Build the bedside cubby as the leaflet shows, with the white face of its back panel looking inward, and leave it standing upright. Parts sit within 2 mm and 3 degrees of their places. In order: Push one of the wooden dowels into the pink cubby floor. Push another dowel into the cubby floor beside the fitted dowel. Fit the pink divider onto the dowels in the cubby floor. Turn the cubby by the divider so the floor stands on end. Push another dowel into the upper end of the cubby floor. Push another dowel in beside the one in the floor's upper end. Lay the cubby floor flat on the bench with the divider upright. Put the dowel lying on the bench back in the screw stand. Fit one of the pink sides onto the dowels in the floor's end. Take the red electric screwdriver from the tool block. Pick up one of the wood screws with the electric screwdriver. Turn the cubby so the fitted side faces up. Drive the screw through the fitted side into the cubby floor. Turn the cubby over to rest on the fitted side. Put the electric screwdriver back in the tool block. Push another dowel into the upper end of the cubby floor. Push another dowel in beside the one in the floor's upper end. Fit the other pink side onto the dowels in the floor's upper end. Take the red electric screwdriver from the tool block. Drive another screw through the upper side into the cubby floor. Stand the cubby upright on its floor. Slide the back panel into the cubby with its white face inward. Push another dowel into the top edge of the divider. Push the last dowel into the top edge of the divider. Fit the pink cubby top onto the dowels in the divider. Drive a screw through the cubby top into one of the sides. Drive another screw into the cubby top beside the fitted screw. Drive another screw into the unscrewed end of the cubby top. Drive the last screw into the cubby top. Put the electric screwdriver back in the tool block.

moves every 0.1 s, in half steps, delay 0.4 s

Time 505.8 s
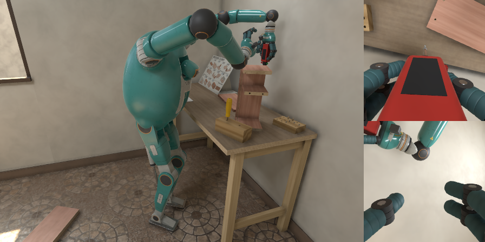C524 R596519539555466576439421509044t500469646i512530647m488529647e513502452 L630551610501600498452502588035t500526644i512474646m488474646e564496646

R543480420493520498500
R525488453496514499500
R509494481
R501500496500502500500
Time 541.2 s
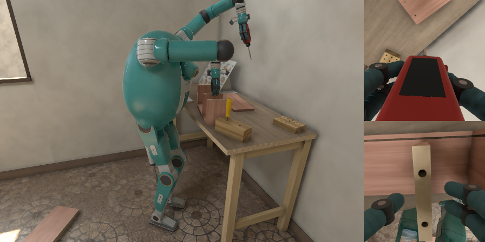C524 R546595578500600500508500400044t500469645i512530647m488530647e542526502 L599523619531595493548490587035t500525644i512473646m488474646e538494678

R496472487498508501500
R496488495
hold
hold
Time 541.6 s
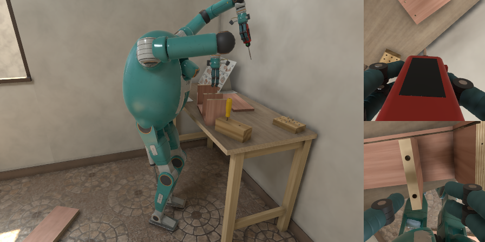C524 R544581571501600501497501400044t500469645i512530647m488530647e541519496 L599523619531595493548490587035t500525644i512473646m488474646e538494678

hold
hold
hold
R502502499
hold
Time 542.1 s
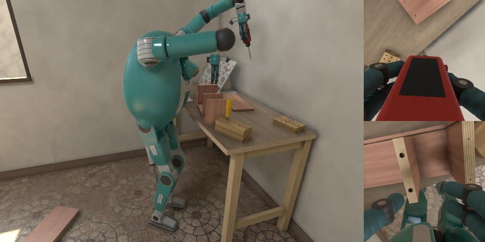C524 R544579571500600500496500400044t500469645i512530647m488530647e541518496 L599523619531595493548490587035t500525644i512473646m488474646e538494678

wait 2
B498501503
B492502511
B483504522
B474507534
B465509544
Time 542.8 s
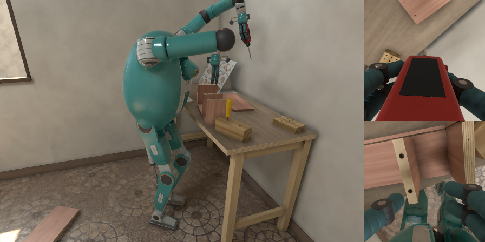C524 R544580571500600500496500400044t500469645i512530647m488530647e541518496 L599523619531595493548490587035t500525644i512473646m488474646e537494679

B458510554
B452511562
R496500501 B448512568
B444512572
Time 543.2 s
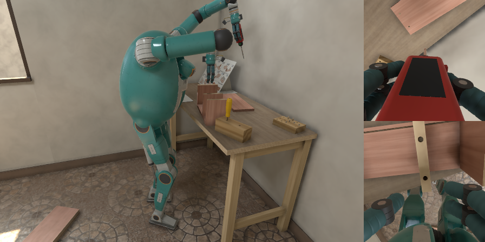C524 R534580583500600500506500400044t500469645i512530647m488530647e538518508 L584523636532595497540490591035t500525644i512473646m488474646e516494690

B441513575
Lm500539481 B441513577
B441512576
B443512573
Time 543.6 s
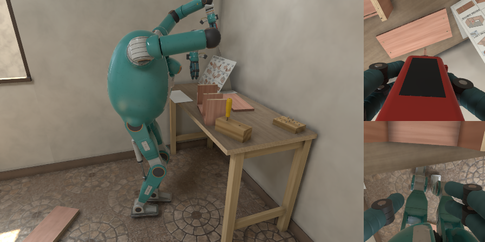C524 R504580609500600500528500404044t500469645i512530647m488530647e527518534 L540523672532595504517490598035t500525644i512473646m488474646e470494707

B447512569
B453511563
B458510555
B465508545
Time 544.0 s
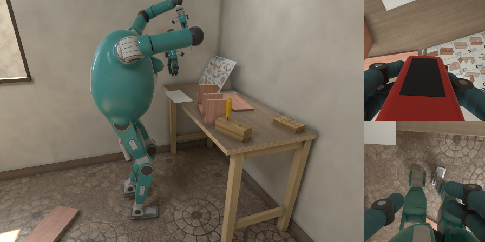C524 R473580625500600500547500412044t500469645i512530647m488530647e509518559 L496523694531595510497490599035t500525644i512474646m488474646e413494714

B473507535
B482505524
B490503513
hold
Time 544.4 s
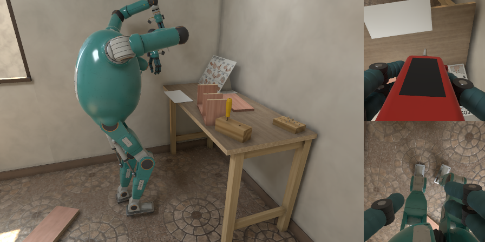C524 R446580634501600500562500421044t500469645i512530647m488530647e493518575 L456523706529595515480490598035t500525644i512474646m488474646e371494711

hold
hold
hold
hold
